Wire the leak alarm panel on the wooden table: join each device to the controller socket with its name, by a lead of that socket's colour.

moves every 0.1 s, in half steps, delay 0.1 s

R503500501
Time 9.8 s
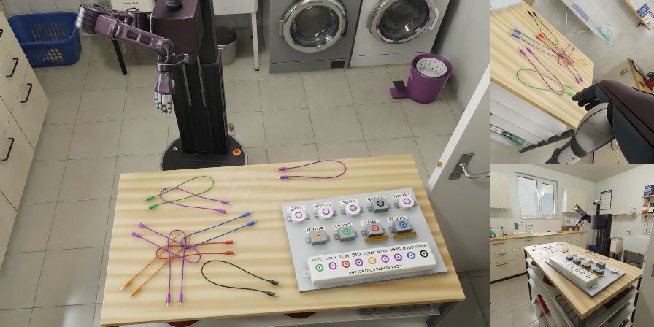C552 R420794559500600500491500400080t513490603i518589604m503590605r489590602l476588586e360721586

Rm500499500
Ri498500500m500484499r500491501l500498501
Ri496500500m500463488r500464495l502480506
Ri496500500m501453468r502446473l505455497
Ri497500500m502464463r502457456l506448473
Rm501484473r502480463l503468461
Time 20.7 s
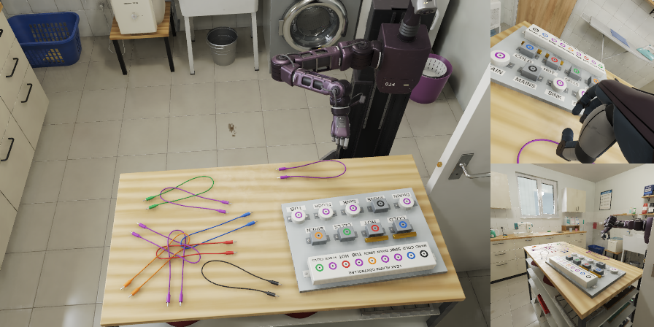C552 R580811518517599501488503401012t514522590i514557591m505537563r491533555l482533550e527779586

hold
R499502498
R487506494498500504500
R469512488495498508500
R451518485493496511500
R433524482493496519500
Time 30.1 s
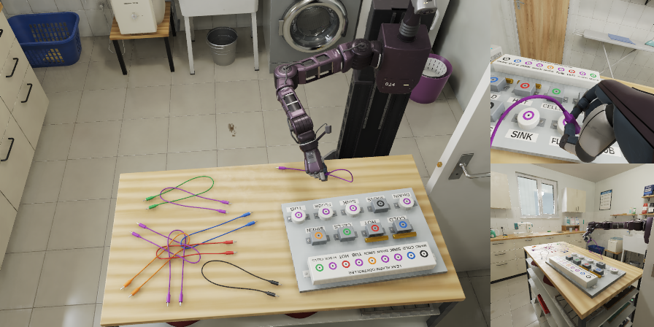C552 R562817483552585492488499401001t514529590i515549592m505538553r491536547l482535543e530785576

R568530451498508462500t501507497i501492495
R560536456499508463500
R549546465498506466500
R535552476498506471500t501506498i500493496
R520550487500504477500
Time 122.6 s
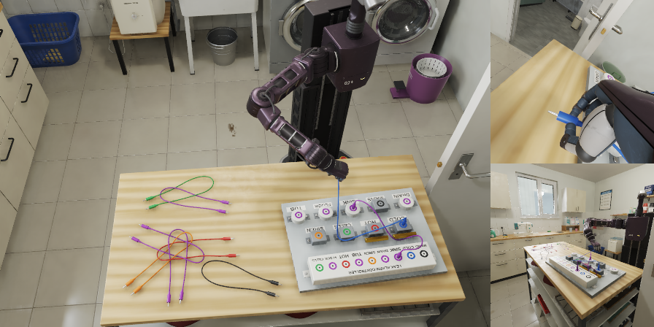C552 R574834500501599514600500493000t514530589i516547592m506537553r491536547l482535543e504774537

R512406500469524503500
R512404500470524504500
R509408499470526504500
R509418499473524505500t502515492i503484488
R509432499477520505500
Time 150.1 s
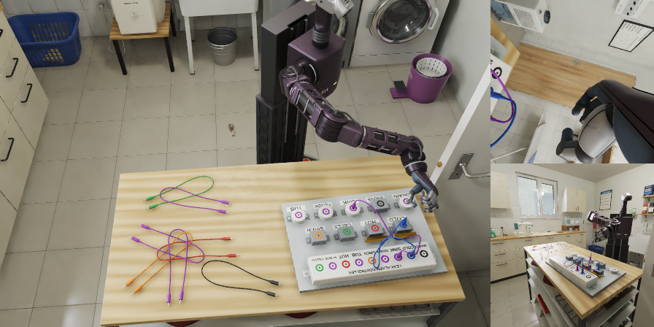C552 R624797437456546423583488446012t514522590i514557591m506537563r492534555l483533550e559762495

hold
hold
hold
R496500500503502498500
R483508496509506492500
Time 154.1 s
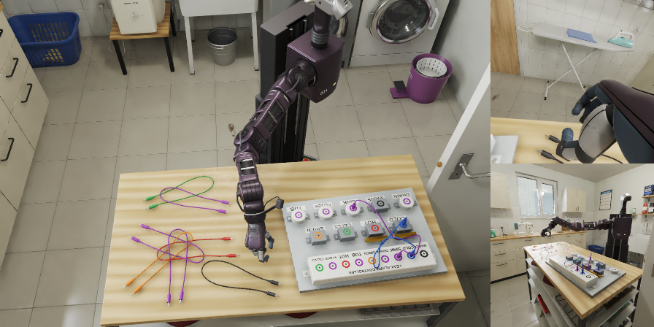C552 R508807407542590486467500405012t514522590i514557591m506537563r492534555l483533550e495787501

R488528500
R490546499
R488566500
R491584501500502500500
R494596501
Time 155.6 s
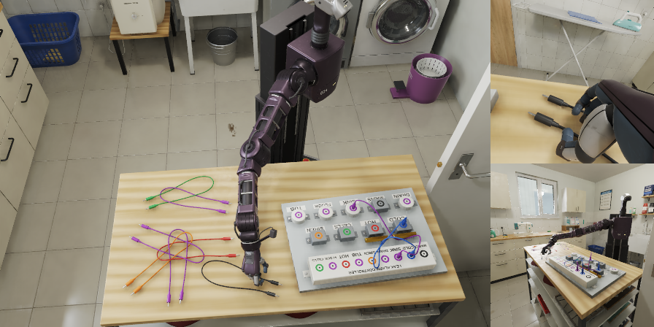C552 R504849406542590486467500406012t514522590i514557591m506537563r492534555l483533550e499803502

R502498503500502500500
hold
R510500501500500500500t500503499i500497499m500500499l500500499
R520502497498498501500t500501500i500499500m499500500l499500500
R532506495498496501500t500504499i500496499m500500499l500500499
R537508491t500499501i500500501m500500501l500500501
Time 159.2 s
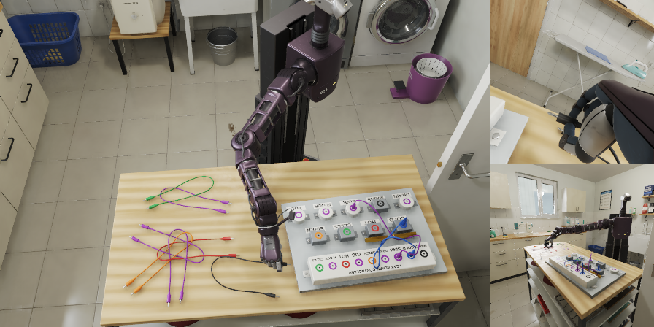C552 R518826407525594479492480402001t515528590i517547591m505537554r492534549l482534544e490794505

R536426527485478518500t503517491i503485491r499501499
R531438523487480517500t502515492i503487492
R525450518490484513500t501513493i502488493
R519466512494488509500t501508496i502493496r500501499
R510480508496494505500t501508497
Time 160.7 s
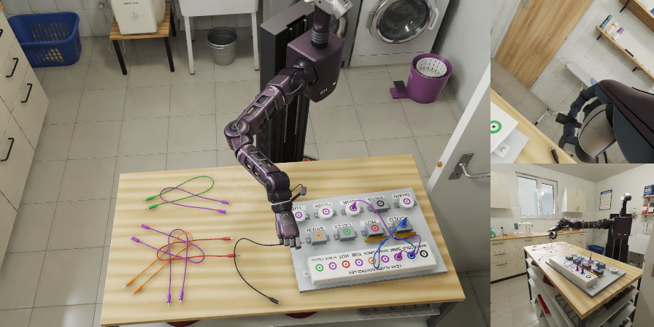C552 R527807414513595470516468407001t515528591i518547592m505538553r491536547l482535543e485784508

B451503500
Rt502509496i499492496 B445503500
B443504500
B449504500
B460503500
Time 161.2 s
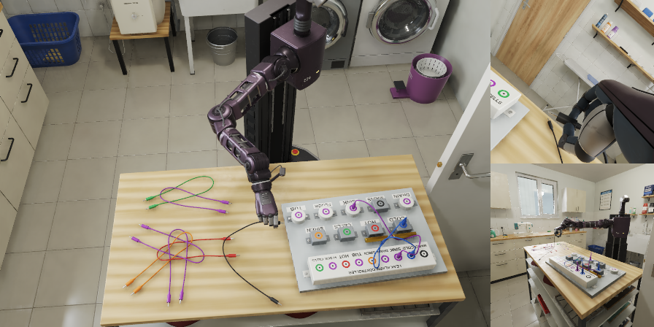C552 R510807434513594470516468407001t516528591i515547592m505538553r491536547l482535543e469784527

B475502499
hold
hold
R507502496
hold
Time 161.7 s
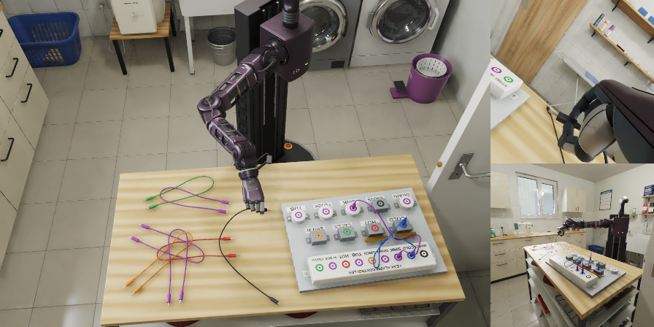C552 R503807443513594470516468407001t516528591i515547592m505538553r491536547l482535543e462785536

hold
hold
hold
hold
R512500504498498504500
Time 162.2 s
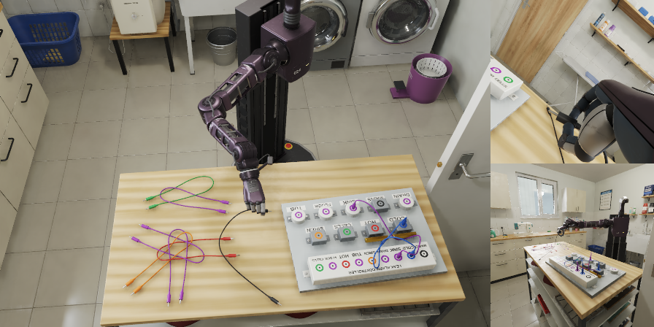C552 R503807443513594470516468407001t516528591i515547592m505538553r491536547l482535543e462784537

R524498509494494506500
R544498515492488510500
R561498519488482515500
R580500524485478521500
R594502527483474522500
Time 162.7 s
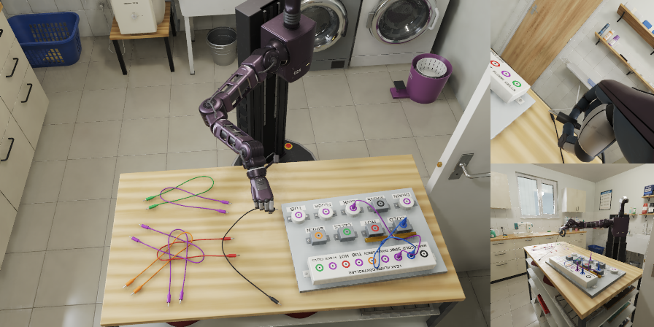C552 R510807445509594466525465410001t516528591i515547592m505538553r491536547l482535543e463786536

R601500527481474523500
R602500529482474525500
R602500529482474525500
R602502529482472525500
R600502530480472524500
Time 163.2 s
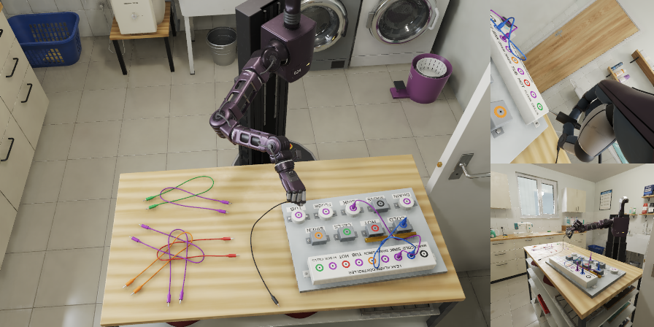C552 R534807451499588453551460424001t516528591i515547592m505538553r491536547l482535543e473796531

R600502530480474524500
R600502530482474525500
R600502530482474525500
R600502530482472525500
R600502530480472524500
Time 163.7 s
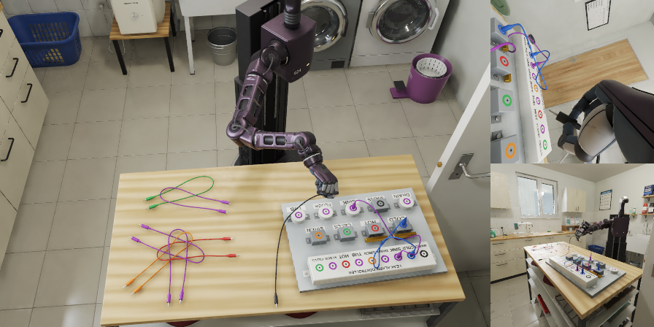C552 R558808457493579439575464445001t516528591i515547592m505538553r491536547l482535543e488803526

R600502530481474523500
R600502530481474523500
R599500531482474525500
R598500529481472526500
R599502531480472524500
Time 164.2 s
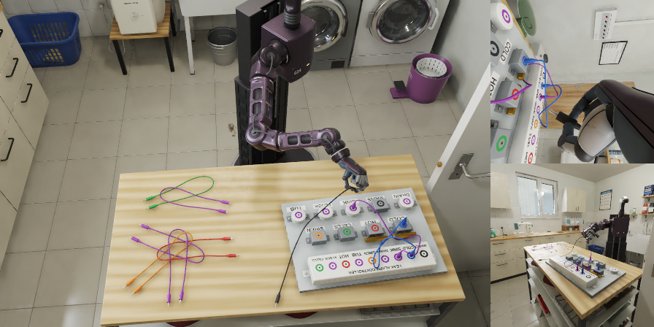C552 R583808463493567426592475469001t516528591i515547592m505538553r491536547l482535543e505805524

R596504530481472523500
R589510530481474523500
R578520525481474523500i502491495
R559534520483478522500t501508496i502492495
R539548514487480517500t501509496i502491495
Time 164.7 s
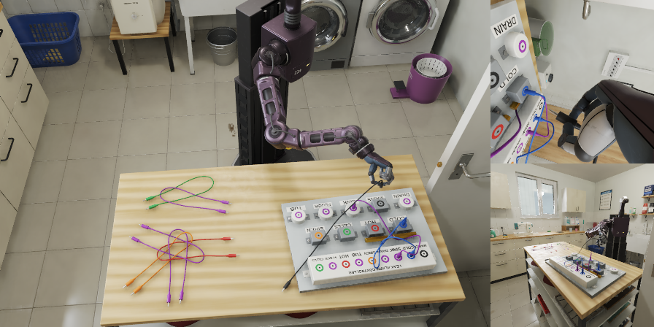C552 R606810469499553415600492494001t516528591i515547592m505538553r491536547l482535543e522804524

R520556509491486512500t500508496i501492495e505510504
R508562505495490508500
R500556504498496504500
R500548504
R500532504
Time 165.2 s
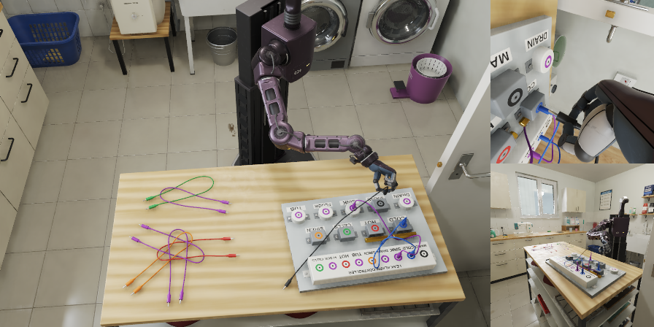C552 R612824470503547412600502505001t516528590i516547592m505538553r491536547l482535543e524808526

R499520503
R498508501
R499502503
hold
hold
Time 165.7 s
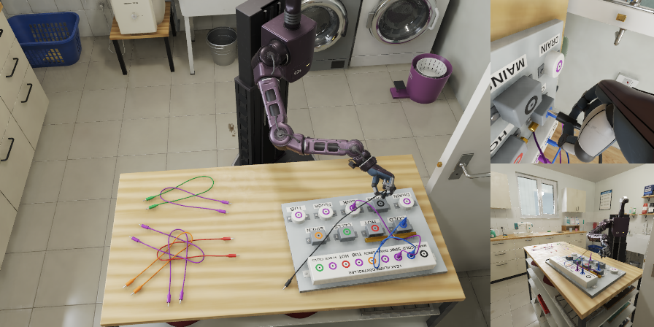C552 R612829470503547412600502505001t516528590i516547592m505538553r491536547l482535543e524810527

R499504503496500500500
R498512504491500501500
R496520505488500500500
R498522504488500500500
R498518504
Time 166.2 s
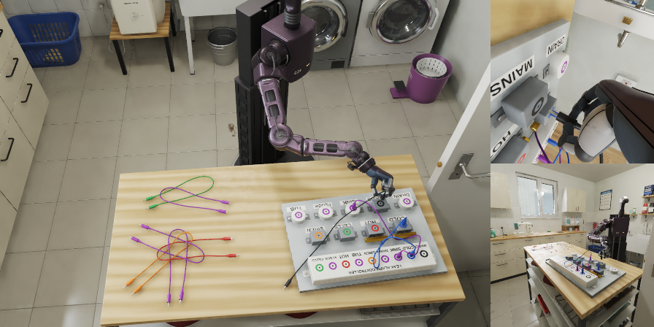C552 R612832471503542409600503505001t516528590i516547592m505538553r491536547l482535543e524812528

R499510503496500500500
hold
hold
hold
R500500504499500498500
R500502504501500497500
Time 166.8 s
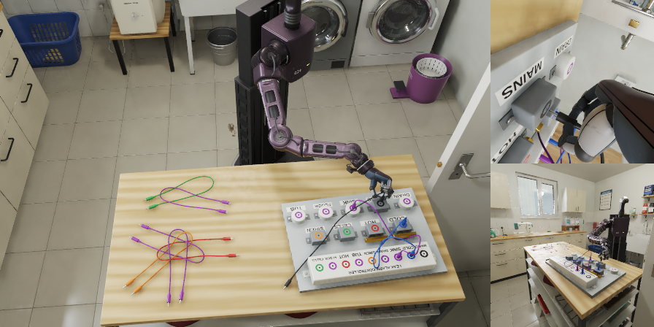C552 R611834471503539408600503505001t516528590i516547592m505538553r491536547l482535543e523815529

R500506504501500497500
R499506503
R499508503
R501506502
hold
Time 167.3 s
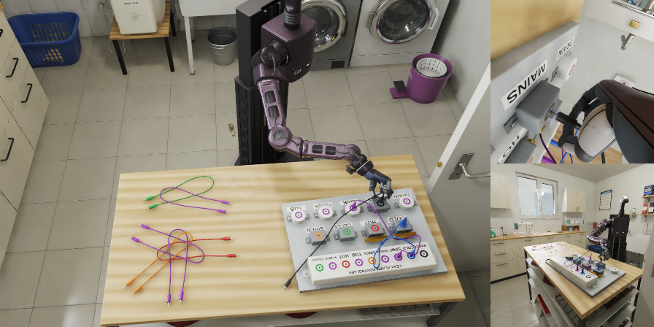C552 R611835471504539408600502505001t516528590i516547592m505538553r491536547l482535543e523816529

R499502503
R499502503t501509496
Rt502511495i502490494
Rt502512494i502488493
Rt502515492i503487491
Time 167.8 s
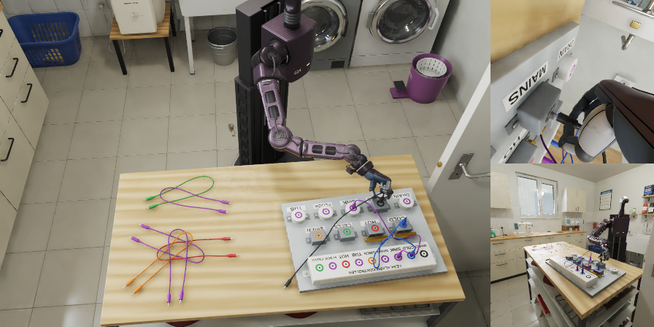C552 R611836471504539408600501505001t516528590i515547592m505538553r491536547l482535543e523816530

R500504500t502516491i503485490
R500506500t502517491
R500510500
R500512500
R500514500t503516491i503484489
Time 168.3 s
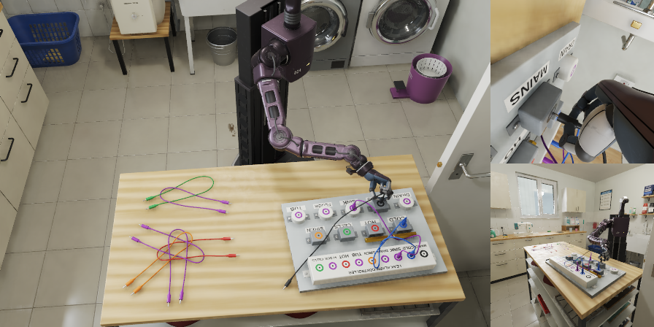C552 R611836471504539408600501505001t515529590i516547592m505538553r491536547l482535543e524816530

R500510500
hold
hold
hold
hold
R498508501
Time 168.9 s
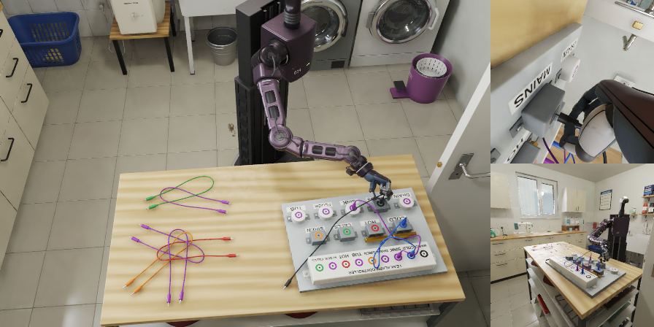C552 R612837471504539408600501505001t515529590i516547592m505538553r491536547l482535543e524817530

R498510501
R498512501
hold
hold
hold
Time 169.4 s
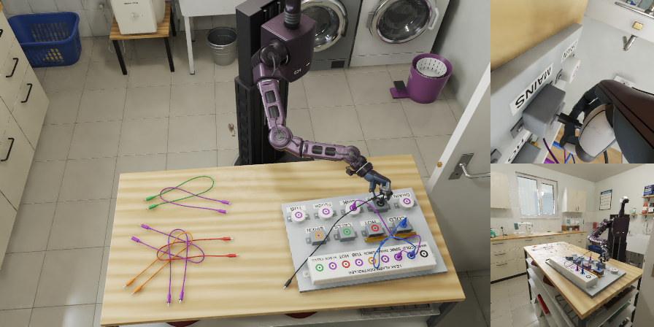C552 R612837471504539408600501505001t514529590i516547592m505538553r491536547l482535543e524817530

R499504498t502508496i502491495
R499500498t501500500i500499500
R497500499t500498500i499502500
R498500501t500496500i499504500
R501492502t499496500i499504499
R504482502
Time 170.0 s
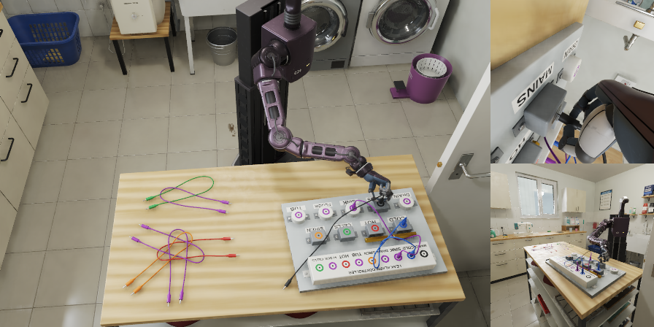C552 R611838470504540408600502505005t515526590i516551592m505538553r491536547l482535543e523817530

R504476502t500499500i499503500m500499503r500500501l500499502
R502478503m500499506r500498505l500498505
Rm500499507r500499504l500499504
R499492503m500500505r500497504
Rm500500504r500499504l500500501
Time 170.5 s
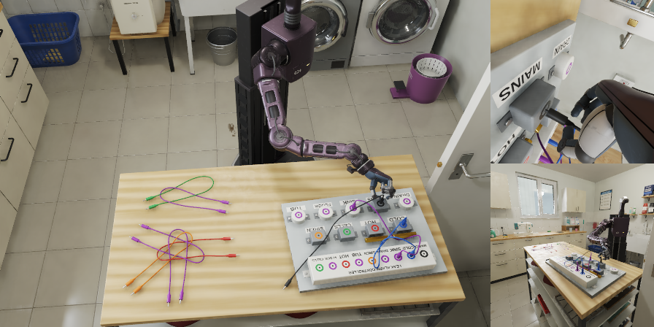C552 R612834470504539408600502505008t515524590i515554592m505536559r492535551l482533547e524815529

Rr500499504l500500501
Rl500500501
R501500502t500505500i501495500m500500501l501500503
R503500498498500501500
R502498496i501495500
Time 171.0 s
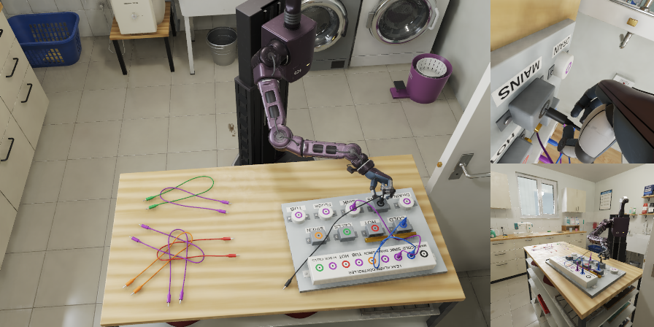C552 R612833470504539408600502505005t515527590i515552592m505536562r492533555l482533549e524815529

Ri500495500
Ri500495500
Rt500497500i500495500
Rt500499500i500499499
Rt500506497i501494496m500500499r500501499l500500499
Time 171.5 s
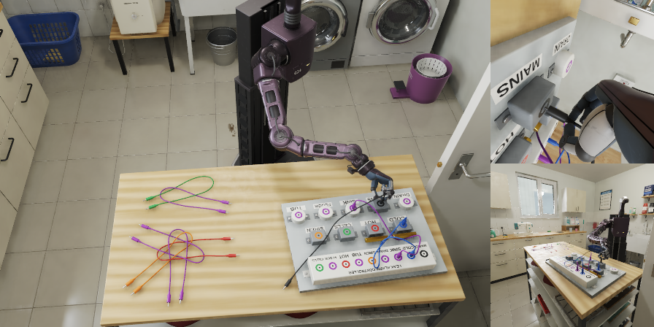C552 R612833469504539408600502505000t515528590i516545592m506536562r492533555l482533550e524815529

Rt501511495i502491494m500500497r500500497l500500498
Rt501509496i502493496
Ri501493496m500500497l501500498
Rt501508497m500500497r500500498l501500498
Rt501509496i498492495r500500498
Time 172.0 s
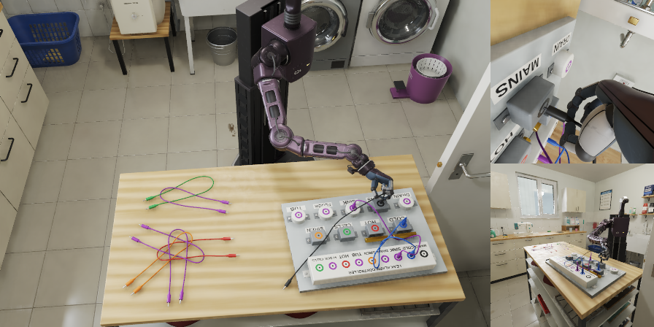C552 R612833469504539408600502505000t515530589i520543591m506536559r492533553l482533548e524814529

Rt501511495i498492495m500500497r500500498l500500498
Rt501512494i498490494r500500498l500500498
Rt502513493i501488492m500500498
Rt501509496i502492495m500500501l501500500
Rt500501499i500502499m500500504r500500502l500500502
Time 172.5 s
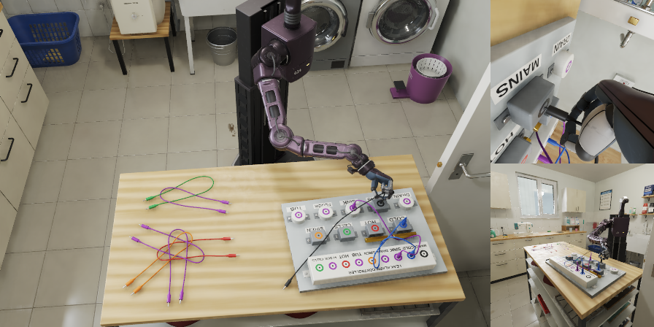C552 R612833469504539408600502505000t515532589i516543590m506536555r492533550l482533545e524815529

R501498502t500494501i499510501m500500505r500501504l500500503
Rt500493501i499511501
R500498504t500493502i498509501r500501503
R500498507t500497501i499503501m500500503r500500502l500500501
Rl500500501
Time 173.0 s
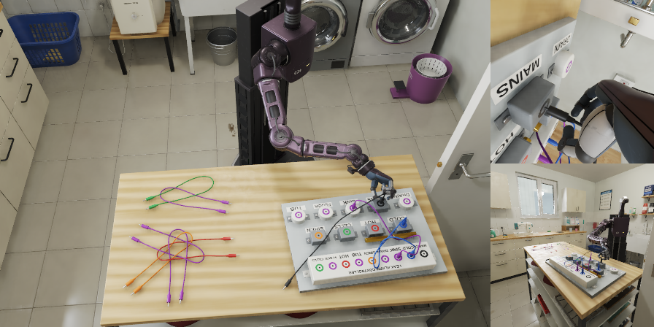C552 R612833470504539408600502505008t515525590i515555591m506536560r492534554l482533548e524815529

R499498506i500499500r500500501l500500501
R500500504l500500501
hold
hold
hold
R502496503t500504500i501495500
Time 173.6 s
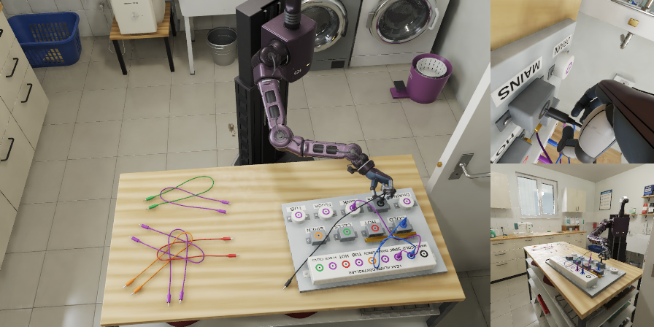C552 R612833470504539408600502505008t515525591i515554592m506536562r492534555l482533550e524815529

hold
R504496502t500504500i501495500
Ri500495500
Ri500495500
Rt500496500i501495500
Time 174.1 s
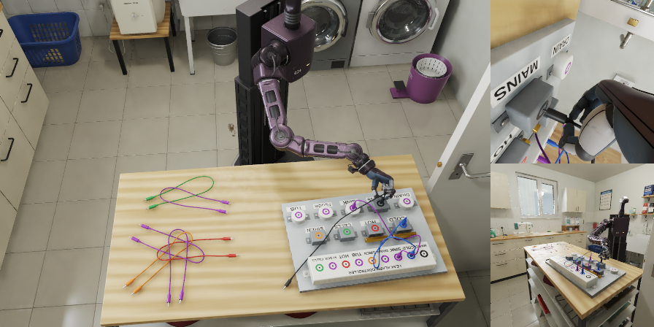C552 R613833470504539408600502505001t515528591i515548592m506536562r492534555l482533550e525815529

Rt500499499i500499499
Rt500506497i501495496m500500499r500500499l500500499
Rt501514493i502489492m500500497r500500497l500500498
Rt502517491i503487491l501500498
Ri503487492m500500497l501500498
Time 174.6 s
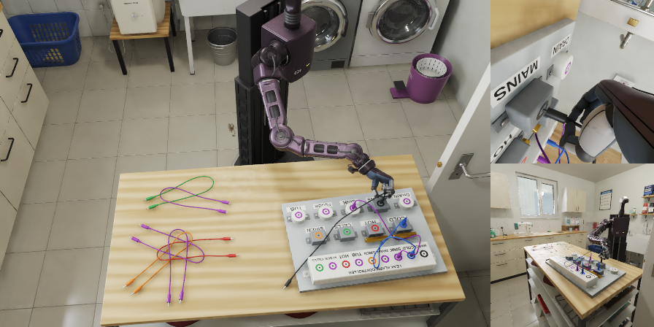C552 R613833470504539408600502505000t515530589i516543590m506536560r492534553l482533548e525815529

Rt502515492m500500497r500500498l501501498
Rt502515492r500500498l500500498
R498500504t502516491i503486490m500500497r500500498l500500498
R497500502i503485490r500500498l500500498
R496502500t502517490m500500497r500500498
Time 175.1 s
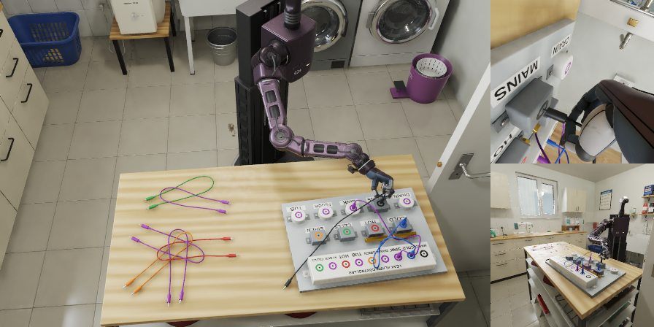C552 R612833470504539408600502505000t515531589i516543590m506536556r492534551l482533545e524815529

R496506500i503485489r500500498l500501498
R498510501
R498514501500500500500m500501499r499501499
R498518501
R498520501
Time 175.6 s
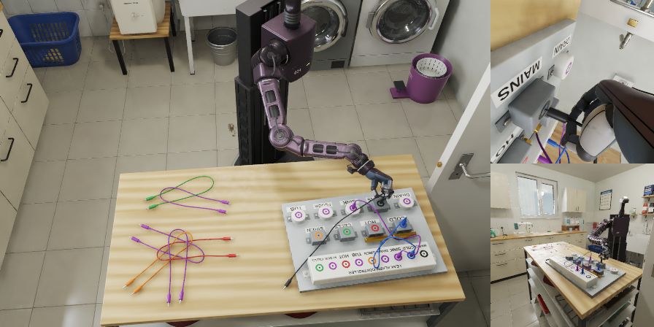C552 R612834470504539408600501505000t513532589i516544591m506537554r492534548l482535543e524815529

R500518500
Rt504515491i503485489m500501499r500501499l500501499
R501516506
Rr500501499
hold
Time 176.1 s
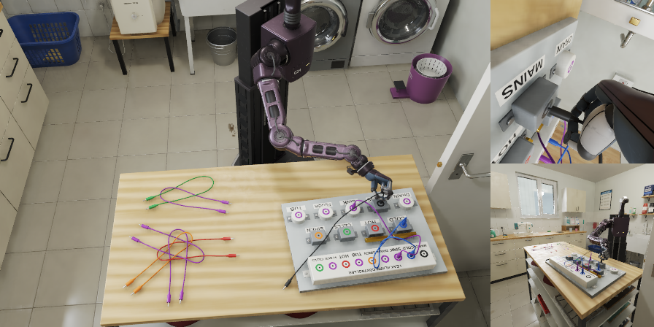C552 R612834469504539408600501505000t513535589i516542590m506538552r491536547l482536542e524815529

R501514506
R501506506t503509494i502490493m500499503r500500501l501499502
R501498506t503499499i500502498m500499505r500499505
R501496506t502491502i499511501m499499508l501497505
Rt502490502i498513501m499501507r500499507l500498506
R501496509t501490502i498512501m499500507
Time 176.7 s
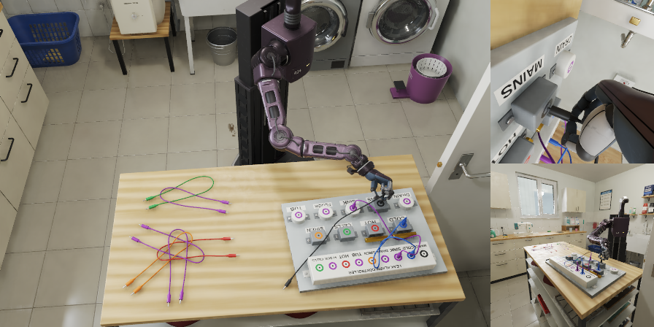C552 R612834470504539408600502505000t514530590i516548591m505537558r492535551l483533546e524815529

Rt500496501i499505501r500499503
R500494504t500499500i500500501m500499501
R500494504i500498500
hold
hold
